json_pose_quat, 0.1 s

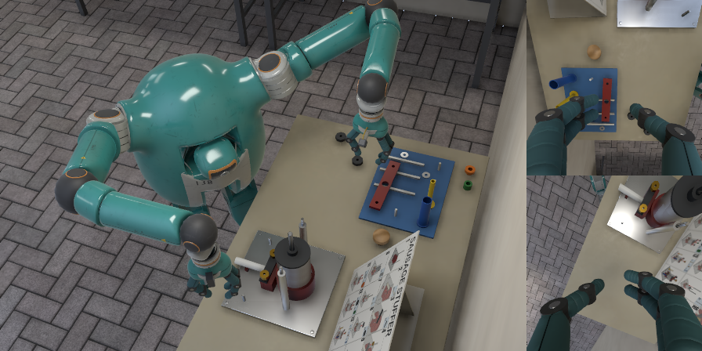R 545 -132 301, -1 0 -100, 27 96 0, 27, tips 0 -22 145, 12 22 147, -12 21 147. L 311 379 250, 1 0 -100, -74 -67 -1, 43, tips 0 30 146, 12 -29 147, -12 -30 146. Base. Camera 1216 -184 1463, -61 18 -77, 39 92 -10
{"right": {"position": [0.545, -0.132, 0.301], "rotation": [0.007, -0.134, -0.991, 0.000], "gripper": 0.027, "thumb": [0.000, -0.022, 0.145], "index": [0.012, 0.022, 0.147], "middle": [-0.012, 0.021, 0.147]}, "left": {"position": [0.311, 0.379, 0.250], "rotation": [0.004, -0.914, 0.406, -0.003], "gripper": 0.043, "thumb": [0.000, 0.030, 0.146], "index": [0.012, -0.029, 0.147], "middle": [-0.012, -0.030, 0.146]}, "base": [0.000, 0.000, 0.000]}

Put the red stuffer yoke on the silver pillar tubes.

{"right": {"thumb": [0.000, -0.023, 0.145], "index": [0.012, 0.021, 0.147], "middle": [-0.012, 0.022, 0.147]}, "left": {"position": [0.296, 0.407, 0.207], "rotation": [0.002, -0.912, 0.410, 0.000], "thumb": [0.000, 0.031, 0.146], "index": [0.012, -0.030, 0.147], "middle": [-0.012, -0.029, 0.147]}}
